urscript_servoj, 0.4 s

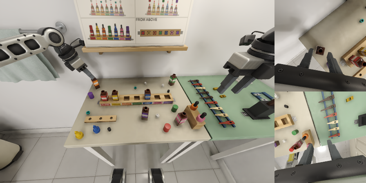R joints 103 75 -81 119 -77 107 -134, 349 -319 173, 0 0 -100, 0 -100 0, 42. L joints 92 53 -88 85 97 -75 -17, 545 259 100, 23 -26 -94, -75 -66 0, 42. Torso joints 366. Base. Head 0 45. Camera 121 0 392, 71 0 -71, 0 -100 0
servoj([1.7912, 1.3016, -1.4181, 2.0687, -1.3374, 1.8599, -2.3352]) # right
rq_move(158) # right
servoj([1.5999, 0.9275, -1.5300, 1.4860, 1.6874, -1.3005, -0.3048]) # left
rq_move(158) # left
set_torso([0.366])
set_base([0.000, 0.000, 0.0000])
set_head([-0.0032, 0.7853])

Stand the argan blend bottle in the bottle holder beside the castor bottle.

servoj([1.5526, 0.9143, -1.5349, 1.4766, 1.6680, -1.2567, -0.3247]) # left
set_base([0.000, 0.000, -0.0005])
